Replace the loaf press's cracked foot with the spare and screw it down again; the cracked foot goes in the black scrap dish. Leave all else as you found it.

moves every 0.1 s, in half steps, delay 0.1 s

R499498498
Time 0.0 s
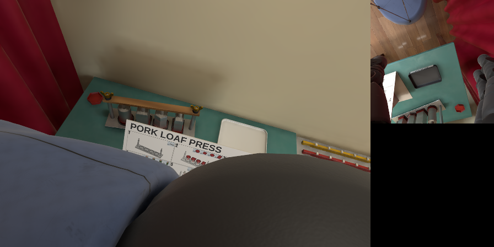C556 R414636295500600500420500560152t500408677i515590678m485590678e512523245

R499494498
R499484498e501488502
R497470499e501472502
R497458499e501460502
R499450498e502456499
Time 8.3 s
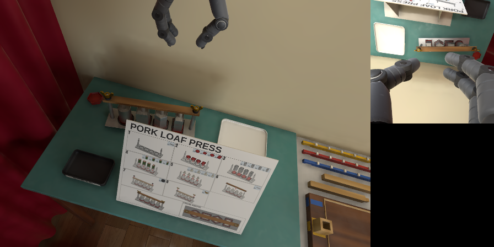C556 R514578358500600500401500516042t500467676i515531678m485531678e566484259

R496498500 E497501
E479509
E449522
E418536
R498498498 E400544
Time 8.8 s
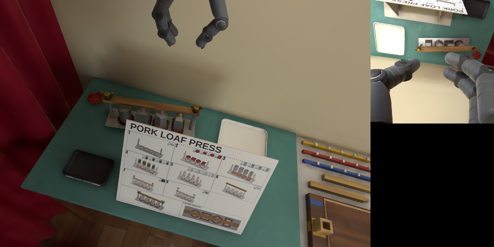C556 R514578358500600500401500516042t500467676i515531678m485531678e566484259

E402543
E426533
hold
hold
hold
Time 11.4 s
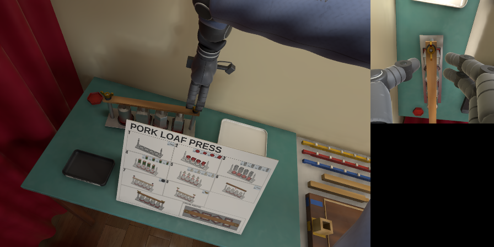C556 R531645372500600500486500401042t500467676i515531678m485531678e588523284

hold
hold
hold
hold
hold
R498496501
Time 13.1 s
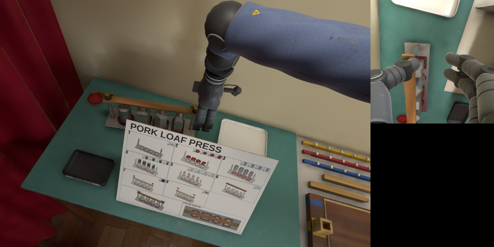C556 R536654358500600500491500400042t500467676i515531678m485531678e600532278

R514496545
R498496549t500498501
R471496542
R450496526t500497501e465500536
R441496501e476496523
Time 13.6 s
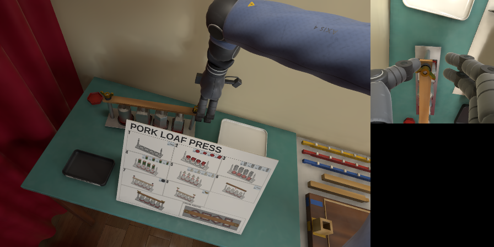C556 R537655369500600499491499400041t500468676i515531678m485531678e596534284

R447496475e491498508
R464496454e510500490
R488496442t500502500e524502477
R513496446e537502465
R535498457t500504499
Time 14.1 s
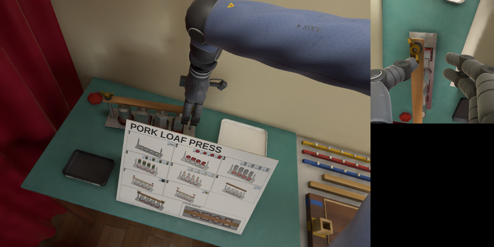C556 R527654361500600500491500400046t500463678i515531678m485531678e596532282

R548498479
R554496506t500504499
R544498533500502500500
R527498547
R498498554e472502532
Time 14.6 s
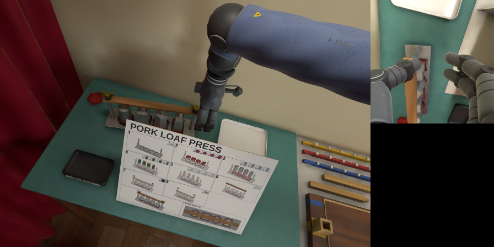C556 R539655362499600500491500400039t500470676i515531678m485531678e601534279

R475496549t500497500e461498541
R452496529e463498540
R442496508t500497500
R444496483t500497501
R458496462
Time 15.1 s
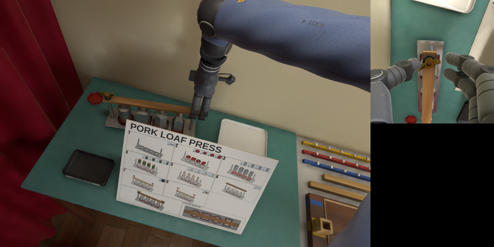C556 R531655370500600500490500400042t500467676i515531678m485531678e593533287

R481496446
R504496442t500502500
R529496454e536504463
R545498470t500504499e533504465
R553498495t500504499
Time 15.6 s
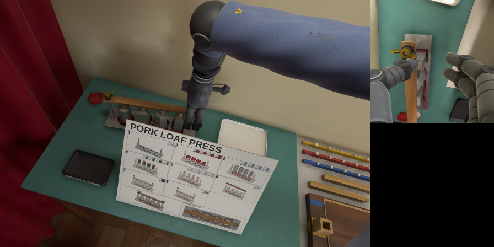C556 R531654358500600501491501400045t500464677i515531678m485531678e600533279

R551498521t500503499
R532498544
R508498555
R480496550t500498501
R460496539t500497501
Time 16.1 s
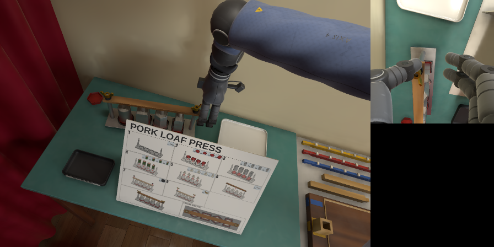C556 R540654365499600500491500400039t500470676i515531678m485531678e599534280

R446496515t500496501e466496533
R442496492e477494520
R453496467e495498503
R469496451
R496496445
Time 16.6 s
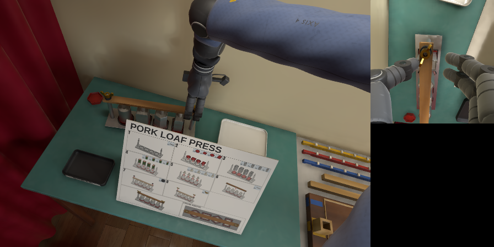C556 R528654368500600500490500400044t500465677i515531678m485531678e593532286

R520496447
R542498465t500503499
R552498486t500504499
R550498515e514506488
R540498537t500501500e498502504
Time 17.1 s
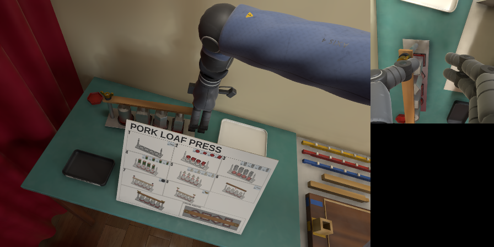C556 R534654358500600501491501400042t500467676i515531678m485531678e601534278

R515498551
R491496553t500498501
R466496542
R449496524t500497501
R442496499
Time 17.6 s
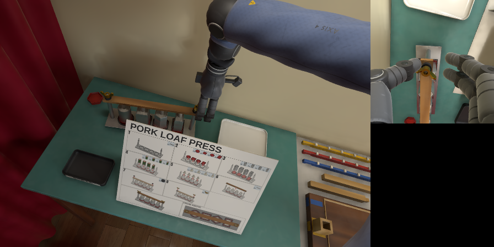C556 R537654369500600500490500400040t500469676i515531678m485531678e596534284

R447496475
R465496455t500499500e507496492
R486496443e521496476
R514496444t500502500
R535498457
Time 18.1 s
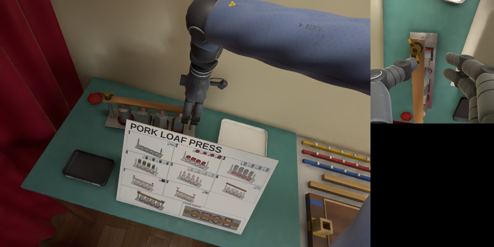C556 R527654363500600501490501400045t500464677i515531678m485531678e595532284

R549498481t500504499
R553498504t500504499
R545498530
R527498547e486502520
R498496554t500498500
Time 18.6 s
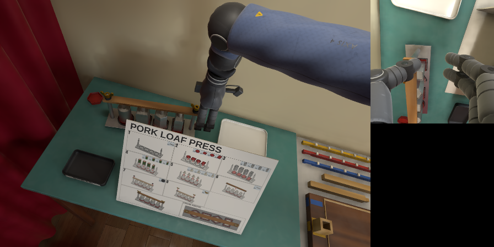C556 R539654360499600500491500400039t500470676i515531678m485531678e602534278

R472496548t500498500
R452496529
R445496508
R452496481
R465496463
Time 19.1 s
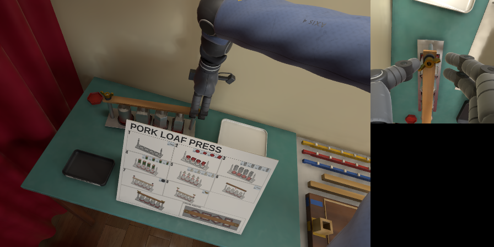C556 R532654370500600500490500400041t500467676i515531678m485531678e594533286

R482496469e505498493
hold
hold
hold
R499498503500494500500t500503500i500497500m500497500
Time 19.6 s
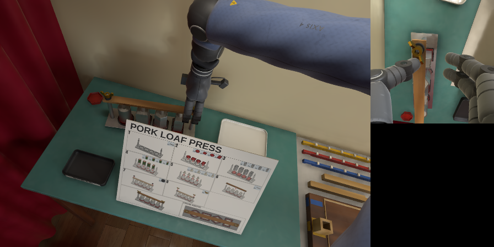C556 R528654365500600500490500400042t500467676i515531678m485531678e594532285

R502498503500486500500t500502500i500499500m500499500
R506498506500478500500t500505499i500496500m500496500
R508500509500474500500t500501500i500500501m500500501
R510500513500472500500t500504499i500497499m500497499
R511500515502468499500t500500501i500499500m500499500
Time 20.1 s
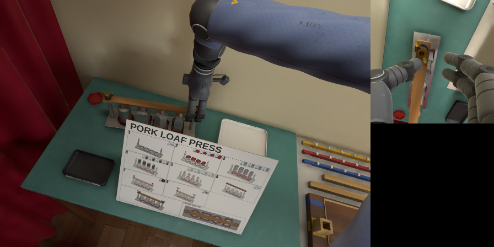C556 R529654367500600500507500400036t500471676i515529678m485529678e593532286

R511500515502468499500t500503499i500497499m500497499
R510500513500468500500t500499501i500500501m500500501
R509500511500470500500t500503500i500498500m500498500e491496505
R509500511500474500500t500498501i500500501m500500501e493496504
R505500509502480499500e500508504
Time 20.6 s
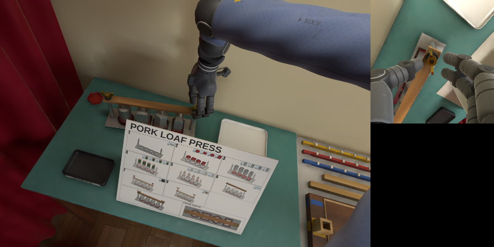C556 R533655371500600500535500406031t500473676i515527678m485527678e591531287

R503498505502486499500e507518505
Rt500499500
R499496498500498500500
hold
Rt500505500i500494500m500494500
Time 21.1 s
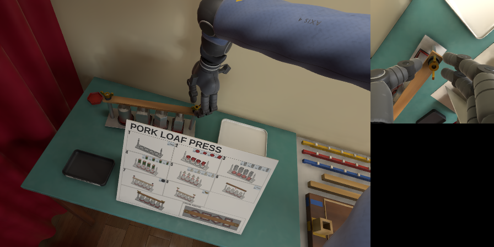C556 R534655373500600500543500410034t500471676i515527678m485527678e592532287

R497498499
Rt500505500i500494500m500494500
Rt500505500i500494500m500494500
Rt500505500i500494500m500494500
Rt500505500i500494500m500494500
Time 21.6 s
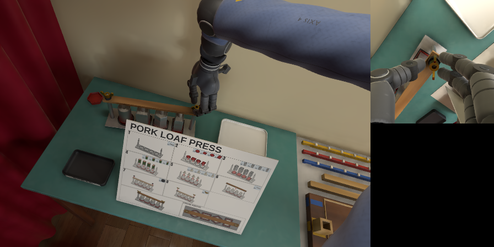C556 R534655373500600500543500410018t500479676i515519679m485519679e592532287

Rt500505500i500494499m500494499
Rt500505500i500494499m500494499
Rt500505500i500499499m500499499
Rt500501499i500499499m500498499
Rt500505497i500496498m500494497
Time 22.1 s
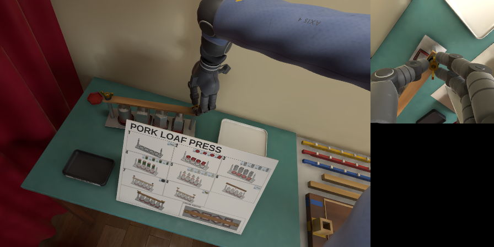C556 R534655373500600500543500410009t500484677i515514678m485516679e592532287

Rt500507497i500493498m500491497
Ri500494498
hold
hold
R497484499i500497499
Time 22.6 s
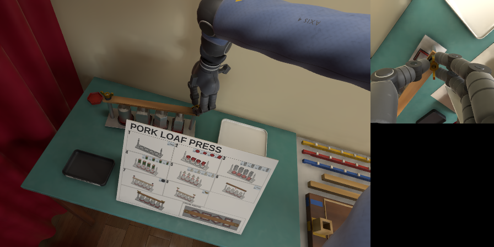C556 R534655373500600500543500410006t500485676i515512677m485515678e592532287

R497472499
R499460498t500507497i500496499
R503458498500502500500t500506497i500497499
R521474509500512500500
R540500518500522500500
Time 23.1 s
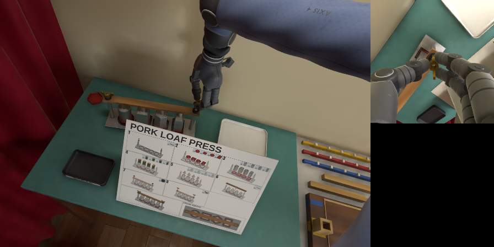C556 R536647374500600500540501408006t500485676i515512677m485515678e592529284

R554534522499526498500
R555558524499526498500
R544580516500522500500i500496499m500492497e515552519
R529592511502516499500e516560521
R517598506502510499500t500508497m500491497e525584523
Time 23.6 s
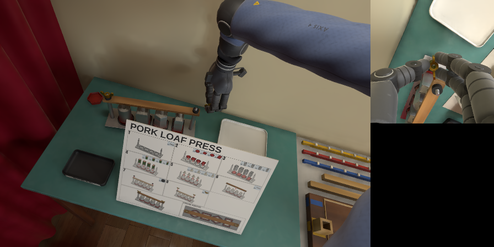C556 R548665379500600499520500402006t500485676i515512678m485515678e596541288

R511598503502508499500t500509497i500495498e525590523
R507588501t500508497i500496498
R503572501t500509497i500495498m500490496
R499556498t500509496
R496538498t500510496i500494498m500489496e508540507
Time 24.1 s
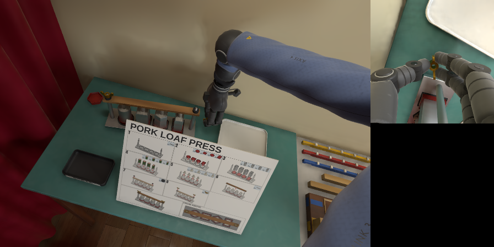C556 R551687380500600500517500401006t500485676i515512677m485515678e600557293

R498520497t500508497i500495498m500490496e506532506
R499504498t500506498i500497499m500492497
hold
hold
hold
